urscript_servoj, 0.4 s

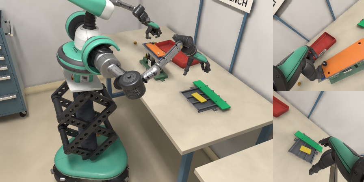R joints 86 87 -57 110 82 -75 23, 494 -402 1069, 1 0 -100, 100 0 1, 96, tips 15 -12 123, 21 106 124, 4 106 125, -13 107 122, -28 104 102. L joints 121 44 -97 118 72 -80 76, 494 80 1047, 1 0 -100, -100 0 -1, 17, tips 17 -24 106, 17 -69 107, 6 -44 75, -10 -40 66, -21 -39 59. Torso joints 228. Base. Camera -258 -1314 1750, 34 74 -58, 92 -40 2
servoj([1.5011, 1.5203, -1.0017, 1.9114, 1.4314, -1.3037, 0.3966]) # right
rq_move(0) # right
set_thumb([0.015, -0.012, 0.123]) # right
set_index([0.021, 0.106, 0.124]) # right
set_middle([0.004, 0.106, 0.125]) # right
set_ring([-0.013, 0.107, 0.122]) # right
set_little([-0.028, 0.104, 0.102]) # right
servoj([2.1105, 0.7612, -1.6925, 2.0544, 1.2639, -1.3989, 1.3309]) # left
rq_move(209) # left
set_thumb([0.017, -0.024, 0.106]) # left
set_index([0.017, -0.069, 0.107]) # left
set_middle([0.006, -0.044, 0.075]) # left
set_ring([-0.010, -0.040, 0.066]) # left
set_little([-0.021, -0.039, 0.059]) # left
set_torso([0.228])
set_base([0.000, 0.000, 0.0000])

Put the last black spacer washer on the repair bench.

servoj([1.5005, 1.5214, -1.0020, 1.9101, 1.4331, -1.3021, 0.3949]) # right
servoj([2.0793, 0.7402, -1.7067, 2.0666, 1.2249, -1.3886, 1.3730]) # left
rq_move(208) # left
set_middle([0.006, -0.044, 0.074]) # left
set_little([-0.021, -0.040, 0.059]) # left
set_base([0.000, 0.000, 0.0002])
